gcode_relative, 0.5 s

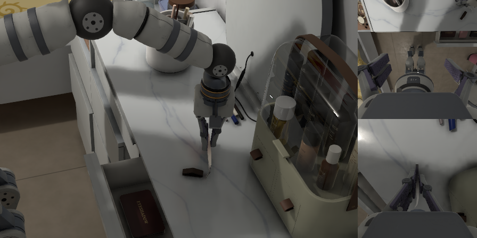R 539 -281 43, 2 5 -100, 94 -34 0, 7. L 343 -29 377, 0 0 -100, 0 -100 0, 120. Camera 113 -1171 978, 27 69 -67, 95 -32 5

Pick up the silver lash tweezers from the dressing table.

T1 G91 G1 X-1.0 Y-0.4 Z-12.5 A0.0 B0.0 C0.0 S6.5
T2 G91 G1 X0.1 Y0.0 Z0.0
